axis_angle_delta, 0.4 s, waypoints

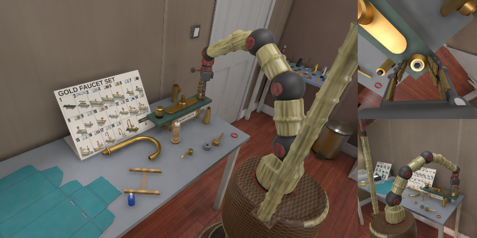R 687 -236 127, 0 0 -100, 77 -64 0, 63. Base. Camera -116 773 818, 57 -59 -57, -67 -74 9

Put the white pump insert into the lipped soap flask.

position: -0.5 0.8 5.3; gripper: 4.1
base: 0.0 0.0 0.0
